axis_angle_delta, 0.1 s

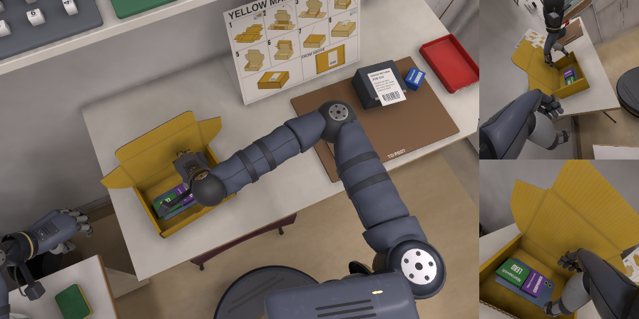R 504 43 977, 0 0 -100, 100 3 1, 78, tips 15 0 124, 21 93 126, 4 93 125, -13 94 122, -28 94 107. L 486 340 1027, 0 -1 -100, -31 95 -1, 31, tips 15 -24 124, 21 -70 126, 4 -69 125, -13 -70 122, -28 -72 109. Base. Camera 173 81 1945, 31 -18 -94, -49 -87 0

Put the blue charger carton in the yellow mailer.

right position: -0.4 -5.5 1.0; rotation: 0.08 0.15 -0.99 3.0; thumb: 0.0 0.0 0.0; index: 0.0 0.0 0.0; middle: 0.0 0.0 0.0; ring: 0.0 0.0 0.0; little: 0.0 0.1 0.0
left position: 0.0 -0.2 0.1; rotation: 0.97 0.24 0.11 0.1; gripper: 3.1; thumb: 0.0 0.0 0.0; index: 0.0 0.0 0.0; ring: 0.0 0.0 0.0; little: 0.0 0.0 0.0
base: 0.0 0.0 0.0
